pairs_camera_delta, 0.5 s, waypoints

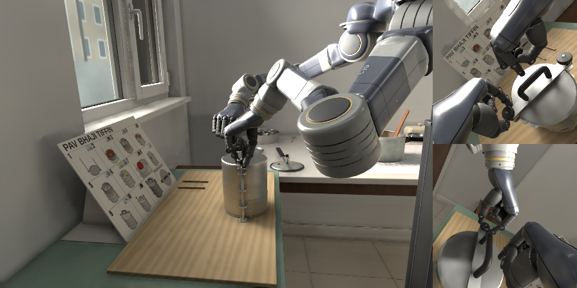R 42 8 872, -10 99 -5, -41 -9 -91, 0, tips 21 44 81, 17 48 124, 6 43 74, -10 40 66, -22 39 60. L 66 40 789, 4 97 25, 93 6 -37, 6, tips 5 -33 124, 24 -62 126, 7 -44 69, -10 -41 63, -21 -40 56. Base. Camera 429, -5 -97 -25

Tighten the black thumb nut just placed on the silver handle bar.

R: position x=+0 y=+0 z=+0 index index_x=+0 index_y=+0 index_z=+0 middle middle_x=+0 middle_y=+0 middle_z=+0 ring ring_x=+0 ring_y=+0 ring_z=+0 little little_x=+0 little_y=+0 little_z=+0 | L: position x=+0 y=+0 z=-1 rotation rx=-0.1 ry=+0.0 rz=+0.0 thumb thumb_x=-7 thumb_y=+0 thumb_z=+0 index index_x=+7 index_y=+1 index_z=-1 middle middle_x=+0 middle_y=+0 middle_z=-1 ring ring_x=+0 ring_y=+0 ring_z=+0 little little_x=+0 little_y=+0 little_z=+0 | base forward=+0 left=+0 turn_left=+0.0
